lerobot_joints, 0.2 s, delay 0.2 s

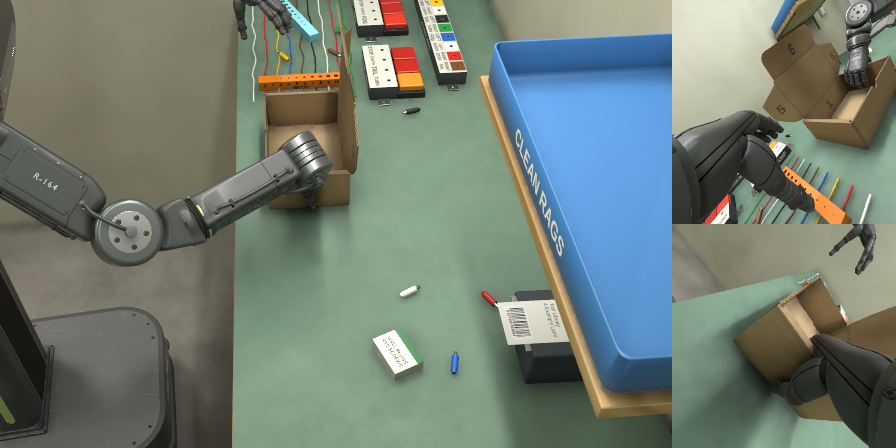R joints 46 24 -44 68 73 -70 -69, 586 -115 880, 17 -3 -99, 4 100 -3, 4, tips 12 31 104, 17 47 104, 4 47 105, -10 47 101, -22 46 91. L joints 38 67 -46 104 87 -31 -14, 552 251 1005, 25 -29 -92, -76 53 -37, 81, tips 13 11 103, 18 -89 104, 3 -90 105, -11 -90 102, -23 -88 86. Torso joints 787. Base. Camera 454 -1079 1835, 13 68 -72, 98 -18 0
{"right_j1.pos": 46.0, "right_j2.pos": 24.2, "right_j3.pos": -44.1, "right_j4.pos": 68.5, "right_j5.pos": 73.3, "right_j6.pos": -69.9, "right_j7.pos": -69.4, "right_grip.pos": 5, "right_thumb_x.pos": 12.4, "right_thumb_y.pos": 30.8, "right_thumb_z.pos": 104.0, "right_index_x.pos": 17.5, "right_index_y.pos": 47.4, "right_index_z.pos": 103.5, "right_middle_x.pos": 4.1, "right_middle_y.pos": 46.7, "right_middle_z.pos": 105.2, "right_ring_x.pos": -9.9, "right_ring_y.pos": 46.6, "right_ring_z.pos": 101.4, "right_little_x.pos": -22.5, "right_little_y.pos": 45.7, "right_little_z.pos": 91.2, "left_j1.pos": 37.9, "left_j2.pos": 66.7, "left_j3.pos": -46.4, "left_j4.pos": 104.0, "left_j5.pos": 87.0, "left_j6.pos": -30.8, "left_j7.pos": -13.5, "left_grip.pos": 100, "left_thumb_x.pos": 12.9, "left_thumb_y.pos": 10.6, "left_thumb_z.pos": 102.9, "left_index_x.pos": 17.6, "left_index_y.pos": -89.4, "left_index_z.pos": 103.8, "left_middle_x.pos": 3.1, "left_middle_y.pos": -89.6, "left_middle_z.pos": 105.3, "left_ring_x.pos": -10.7, "left_ring_y.pos": -89.7, "left_ring_z.pos": 102.4, "left_little_x.pos": -23.2, "left_little_y.pos": -87.6, "left_little_z.pos": 85.9, "t1.pos": 787.4, "forward.pos": 0.0, "left.pos": 0.0, "turn_left.pos": 0.0}

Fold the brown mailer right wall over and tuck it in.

{"right_j1.pos": 45.6, "right_j2.pos": 24.5, "right_j3.pos": -43.9, "right_j4.pos": 68.8, "right_j5.pos": 73.6, "right_j6.pos": -69.8, "right_j7.pos": -69.6, "right_grip.pos": 0, "right_thumb_x.pos": 12.4, "right_thumb_y.pos": 56.9, "right_thumb_z.pos": 92.0, "right_index_x.pos": 17.0, "right_index_y.pos": 35.8, "right_index_z.pos": 98.5, "right_middle_x.pos": 4.2, "right_middle_y.pos": 36.7, "right_middle_z.pos": 100.1, "right_ring_x.pos": -9.7, "right_ring_y.pos": 44.5, "right_ring_z.pos": 100.5, "right_little_x.pos": -20.5, "right_little_y.pos": 45.7, "right_little_z.pos": 91.2, "left_j1.pos": 37.9, "left_j2.pos": 66.7, "left_j3.pos": -46.4, "left_j4.pos": 104.1, "left_j5.pos": 86.9, "left_j6.pos": -30.8, "left_j7.pos": -13.5, "left_grip.pos": 99, "left_thumb_x.pos": 12.9, "left_thumb_y.pos": 10.7, "left_thumb_z.pos": 102.9, "left_index_x.pos": 17.6, "left_index_y.pos": -90.0, "left_index_z.pos": 103.9, "left_middle_x.pos": 3.2, "left_middle_y.pos": -88.8, "left_middle_z.pos": 105.1, "left_ring_x.pos": -10.7, "left_ring_y.pos": -89.9, "left_ring_z.pos": 102.3, "left_little_x.pos": -23.3, "left_little_y.pos": -87.1, "left_little_z.pos": 86.2, "t1.pos": 787.4, "forward.pos": 0.1, "left.pos": 0.0, "turn_left.pos": 0.0}
